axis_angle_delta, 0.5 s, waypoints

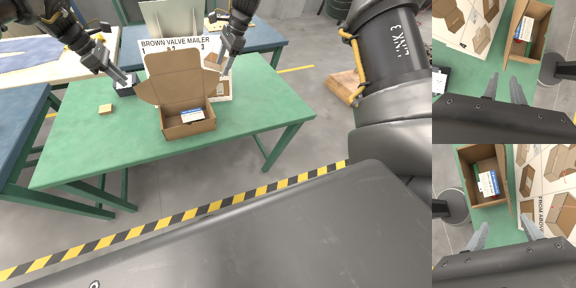R 667 -232 234, 4 33 -94, 100 -3 4, 68. L 699 147 231, -1 -37 -93, -100 3 0, 25. Base. Camera 117 -24 557, 52 -17 -84, -31 -95 0

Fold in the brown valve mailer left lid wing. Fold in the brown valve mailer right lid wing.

right position: 2.5 -1.6 -0.7; rotation: 0.77 0.62 0.12 3.4; gripper: 6.0
left position: 0.1 -0.1 -0.4; rotation: 0.02 -0.45 0.89 0.2
base: 0.0 0.0 0.0
